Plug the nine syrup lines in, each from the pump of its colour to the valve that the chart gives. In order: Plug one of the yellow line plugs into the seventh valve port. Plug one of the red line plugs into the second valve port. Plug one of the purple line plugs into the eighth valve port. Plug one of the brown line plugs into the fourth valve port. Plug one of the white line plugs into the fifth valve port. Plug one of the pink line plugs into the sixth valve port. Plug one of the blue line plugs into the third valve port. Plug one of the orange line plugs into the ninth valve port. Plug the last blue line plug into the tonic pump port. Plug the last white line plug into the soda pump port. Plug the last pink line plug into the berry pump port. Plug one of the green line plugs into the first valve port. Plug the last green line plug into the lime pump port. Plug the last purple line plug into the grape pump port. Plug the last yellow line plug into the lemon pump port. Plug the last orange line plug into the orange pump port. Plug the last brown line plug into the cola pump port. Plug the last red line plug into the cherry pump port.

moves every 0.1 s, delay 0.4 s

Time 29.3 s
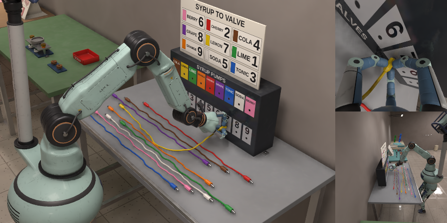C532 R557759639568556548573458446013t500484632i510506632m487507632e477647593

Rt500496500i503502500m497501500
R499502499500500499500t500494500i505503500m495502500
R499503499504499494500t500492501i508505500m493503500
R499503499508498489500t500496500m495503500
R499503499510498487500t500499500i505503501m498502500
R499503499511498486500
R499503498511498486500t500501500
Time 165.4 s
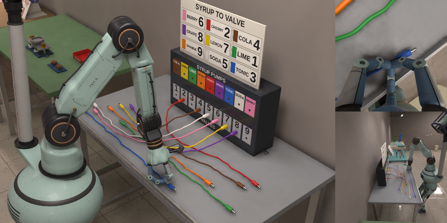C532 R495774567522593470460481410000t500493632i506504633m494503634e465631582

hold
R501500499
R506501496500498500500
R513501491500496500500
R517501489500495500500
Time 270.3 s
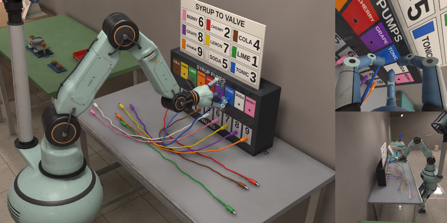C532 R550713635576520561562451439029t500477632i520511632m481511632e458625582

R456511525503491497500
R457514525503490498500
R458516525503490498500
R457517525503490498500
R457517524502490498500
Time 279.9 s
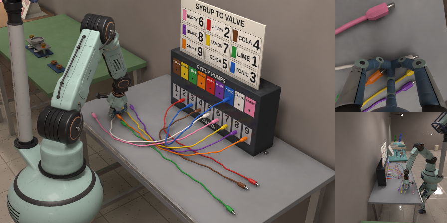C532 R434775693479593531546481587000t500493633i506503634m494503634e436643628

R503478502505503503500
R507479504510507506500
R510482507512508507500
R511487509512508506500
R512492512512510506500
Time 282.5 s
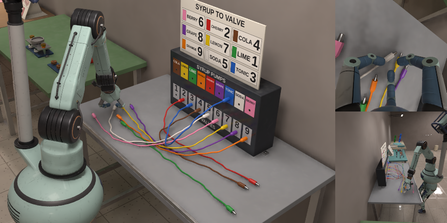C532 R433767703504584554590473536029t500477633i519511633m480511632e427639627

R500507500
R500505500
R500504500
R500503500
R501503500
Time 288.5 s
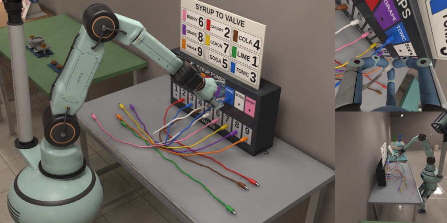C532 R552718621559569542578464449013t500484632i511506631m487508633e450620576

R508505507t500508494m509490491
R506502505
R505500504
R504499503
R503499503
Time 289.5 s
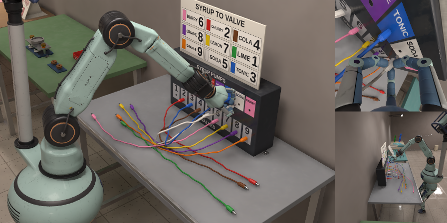C532 R560724624560568542578464448014t500484632i512506632m487508633e459625579

R505502503501496499500
R506503503501495499500
R506502503501495499500
R505501503t500507497i493496495m510494494
R504502502
R503502501
R503501501
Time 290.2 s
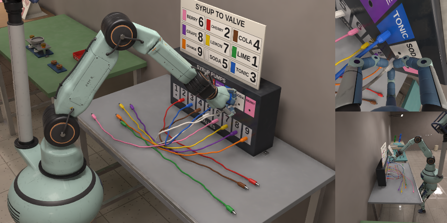C532 R562725625558567546580463453014t500484632i512507632m487508633e462627578

R504500502t500508495m510493492
R503499503
hold
hold
R501500501
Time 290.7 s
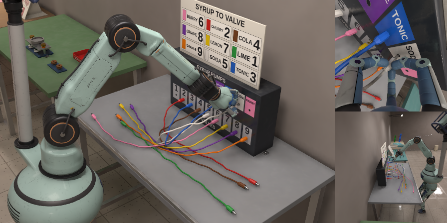C532 R564726626558567547581463454010t500485633i508504628m487509633e464629579

Rt500508495i496498499m511492492
Rt500510494i495497497m513491490
R501499501t500511493i494496496m514490489
R502498502i493496496
R503498503
R504499503500499499500i495497498m515490489
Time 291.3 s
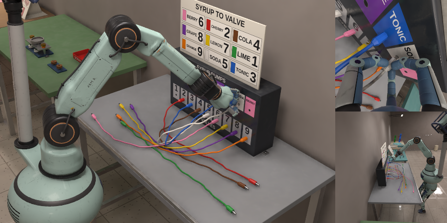C532 R565726627558567547581463454010t500485633i507504628m487509634e464629579

R505500504
R505500504
hold
hold
hold
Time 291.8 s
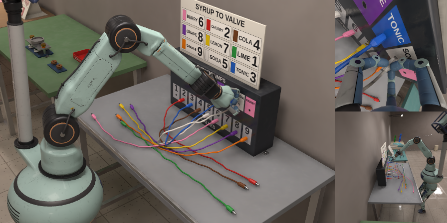C532 R566725628558567547581463454008t500485633i505503627m487508634e464629579

hold
R499501499t500506497i498499500m508495495
R497501497t500500499i499500500m501500500
R497501496t500498500i502501500m498501500
R498501498501500499500t500495500i503502500m496501500
R498502499504500495500t500491501i511506502m491503499
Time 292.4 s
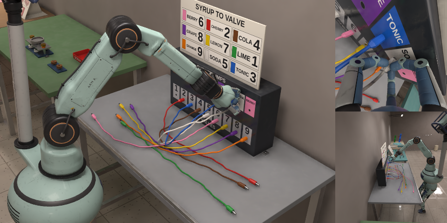C532 R566725628558566547581463454008t500485634i505503627m487509634e464629579

R498503500507500491500t500492499i511506503m493503498
R499503499509501488500t500495499i510505504m496502499
R500504498510501487500t500498498i506503503m500500499
R500504498511501486500t500500499i504502503
R500503499511501486500
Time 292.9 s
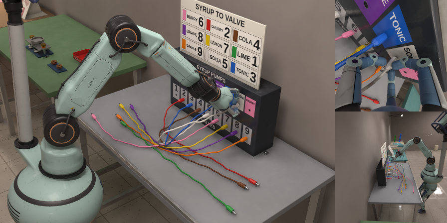C532 R565725627562559551578460452025t500477634i513508629m480512634e464629579

R500503499510501486500t500501500
R499503499511501486500
R499503499508500490500
R500501500
hold
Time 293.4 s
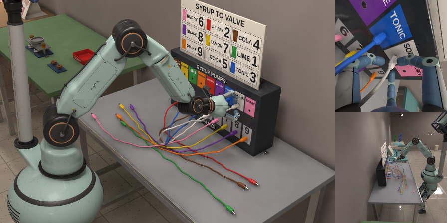C532 R565726626575532558566452442030t500476632i519511632m480512633e470634579

hold
R499500501t500502501i498499500m502498500
R499500502t500505501i496498500m504497500
Rt500505500i496498500m504497500
Rt500505500i496498500m505498500
Rt500504500i496498500m505498500
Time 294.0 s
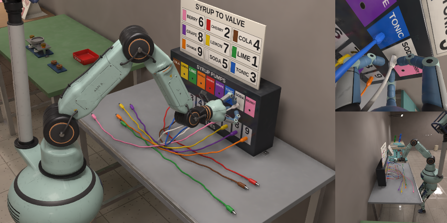C532 R565726626577521560561451438030t500477632i519511633m480512633e474638580

Rt500504500i496498500m505498500
Rt500504500i499500500m505497500
R500500500t500504500m505497500
R501500501t500505500m500500499
R502500502t500500499i499499499m501499499
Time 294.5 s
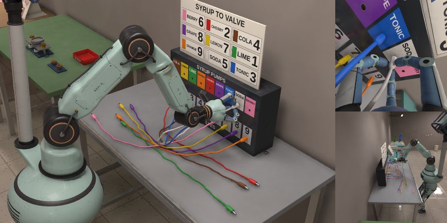C532 R565726627577521560562451438017t500484633i514508633m487508633e474638580

R503500503t500503497i493496496m506496495
R504500503t500506495i488493492m512492492
R504500503t500510493i485492489m515491488
R505500504m515493490
R506500505i485492490
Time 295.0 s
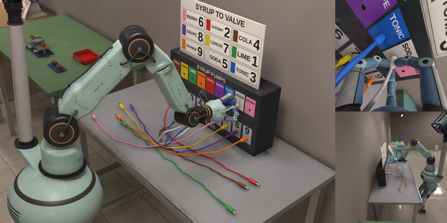C532 R565726627577521560562451438012t500487633i514508633m489507633e474638580

R506501505
R507501506t500509495
R508501507
R507501506
hold
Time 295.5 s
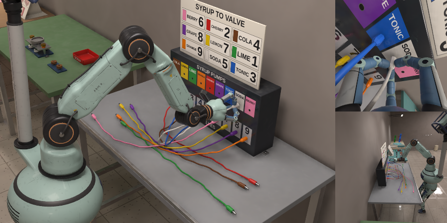C532 R565726627577521560561451438011t500488631i514508632m489505632e474638580

hold
R502501502t500505497i492495495m508496495
R499501501t500499500i499500500m501500500
R499501500t500498500i502501500m498501500
Rt500495500i504502500m496502500
R499496500t500491501i507504500m491505500
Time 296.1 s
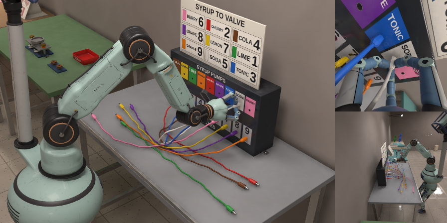C532 R566726628577520560561451438011t500488631i514508632m489505632e474639580

R496491498i507504500
R493484494i503501500
R490480492m498502500
R485477488t500499500i499499500
R478476487500499500500
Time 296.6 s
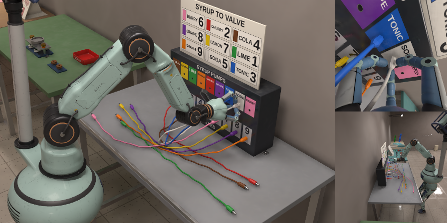C532 R565724628577521560562451438027t500479632i520512632m482510632e473637580

R467481498498495502500t500499500
R459489512496489505500
R455494519495487506500
R454497520495486505500
R453500520494486505500
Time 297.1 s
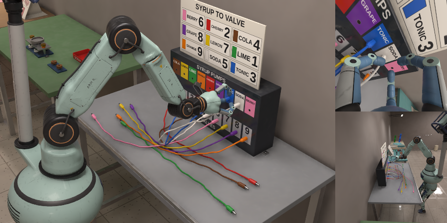C532 R554713623575522562564451441030t500477632i520511632m480511632e461626575

R453504520494486505500
R453509521494485505500
R455513520494485504500
R455516520493485504500
R455517520493486504500
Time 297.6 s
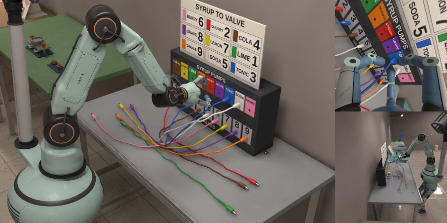C532 R528712634555535575580453463030t500477632i520511632m480511632e447618574

R456517520493486503500
R455517520493485503500
R455518520493485503500
R456518520492486502500
R456517519492486502500
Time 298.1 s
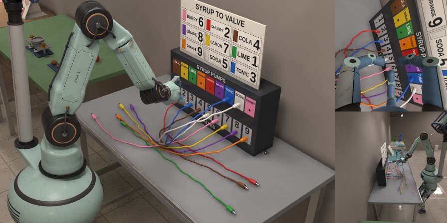C532 R504720644533548582589455491030t500477632i520511632m480511632e441616576

R456516519493486502500
R455517520493486501500
R456517520493486501500
R455517520492486501500
R455517519492486500500
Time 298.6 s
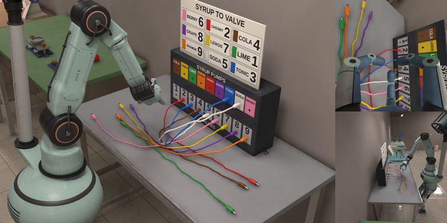C532 R478730655510560580589459520030t500477632i520511632m480511632e439616581

R456517519493486499500
R455517520493486499500
R456516520493487499500
R455516520493487499500
R455517520493487499500
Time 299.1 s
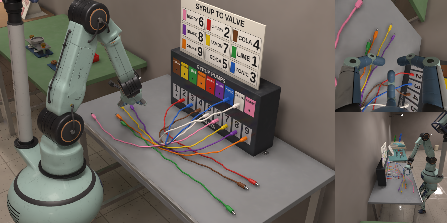C532 R454740665491571570580463547030t500477632i520511632m480511632e436618590

R455518520493486498500
R456518520493486497500
R458519519494487497500
R467524514496491498500
R480527508498496500500
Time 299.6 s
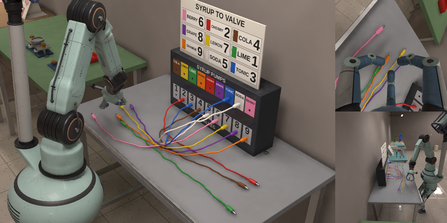C532 R429749675477580556564469570030t500477632i520511632m480511632e431622603

R490523504
R497517502
R499513500
R500510499
R500505500
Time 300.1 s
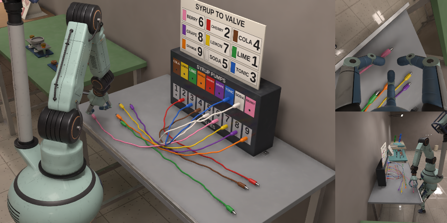C532 R414762682473584547553473580030t500477632i520511632m480511632e428630617

hold
hold
hold
R500501500
R499502502
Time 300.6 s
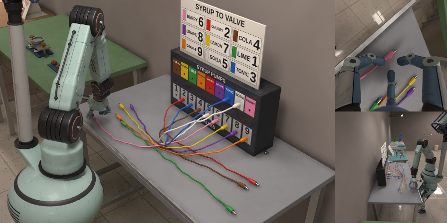C532 R413766682473584547553472580030t500477632i520511632m480511632e428633620

R499504503500499500500
R498504503
R498504503
R498504503
R498504503500499500500
R498504503
R498504503
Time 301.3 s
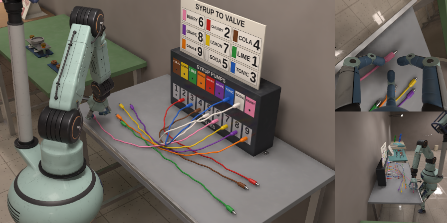C532 R413768683472584547552472581030t500477632i520511632m480511632e428634622

R498504503
R499504502
R499505502500499500500
R499505502
R499505502
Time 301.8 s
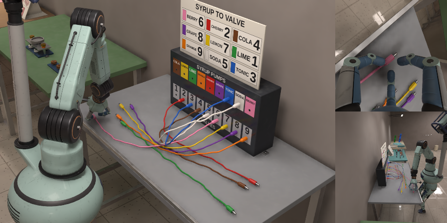C532 R412770684472584547552472581030t500477632i520511632m480511632e428636624

R499505501
R500505500
R500505500
R500504500
R500500500
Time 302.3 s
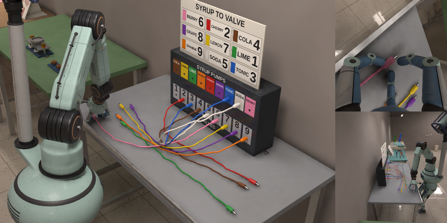C532 R411773685471584546551472581030t500477632i520511632m480511632e428639626

hold
Rt500499501
hold
hold
Rt500500501
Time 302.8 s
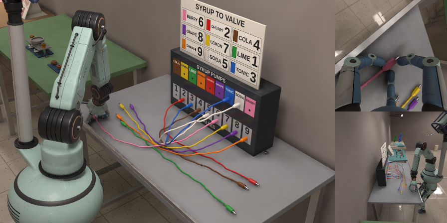C532 R411774685471584546551473582030t500477632i520511632m480511632e428639627

Rt500505500i496498500m504498500
R501500500
R501500499t500505500i496498500m504498500
Rt500504500i496498500m504498500
R500501500t500503500i496498500m504498500
R500502500t500504500i496498500m504497500
R500503500t500499500i499500500m500499500
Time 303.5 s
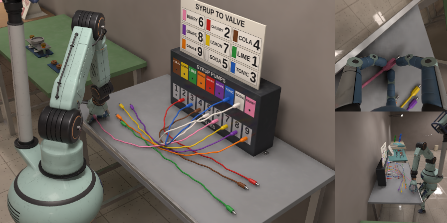C532 R411774685471584546551472581022t500482633i517510632m483510632e428639627

Rt500501498i497498498m503498498
R500504500t500502497i495497497m504497496
Rm504497497
Rt500502499
R500503500
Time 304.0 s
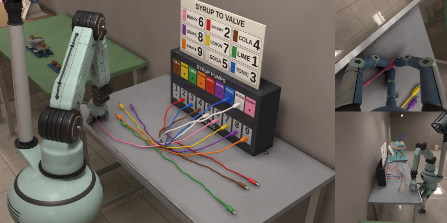C532 R411774685471584547551472581017t500484633i515509632m486509633e429639627

Ri496498500
Ri497498500
hold
R500502500501500501500
R500496499507500504500
R500490499513500508500i498499501
R502486499516500510500t500503498m504496496
R502485499516500510500t500504498i498499500m506495496
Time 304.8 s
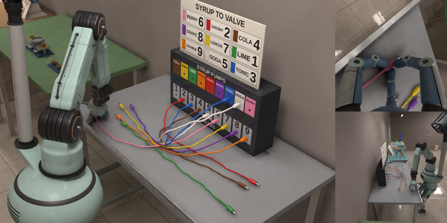C532 R411774685471583547551472581016t500484632i513508630m486509632e429640627

R501485499516500510500t500505498i497498499m506494496
R502483498515501509500t500506497i497498498m507494495
R509475496511505506500i497498498m507493494
R517470494506509504500t500507496m508492493
R528473490502511501500i497498499
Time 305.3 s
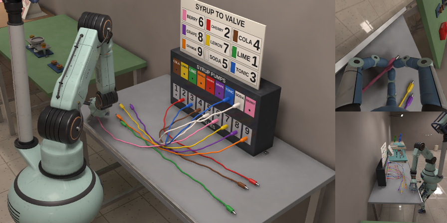C532 R411767685460564565557461573014t500484632i511506631m487509632e437642627

R539478488500512500500t500507495m509491492
R543482487499512500500i499500500m508491492
R544484486498513500500
R543485486498513499500m508490492
R543484486498512499500t500508495i498499500m510489491
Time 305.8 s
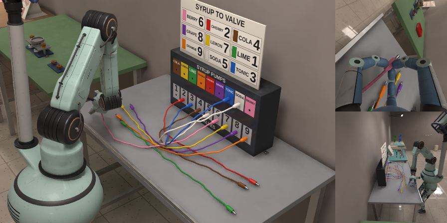C532 R421753682466552578569457558012t500485633i509505630m487509632e441634616

R543484486498512500500t500509494i497498499m511488490
R544484485498513500500i498499500m509489490
R544483485498513499500i497498499m511488489
R543483485498513499500t500510493m511487489
R543483484498513500500m511487488
